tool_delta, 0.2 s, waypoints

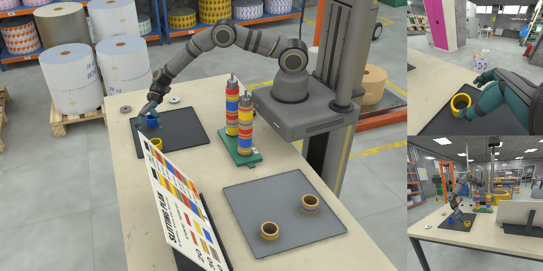R -246 791 1134, 26 77 -58, -92 0 -40, 64, tips 12 1 104, 18 77 106, 3 78 105. Base. Camera 1646, -3 59 81, 100 5 0

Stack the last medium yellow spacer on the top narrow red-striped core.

R498500519500500500501t500500500i500501500m500500500 B500500500
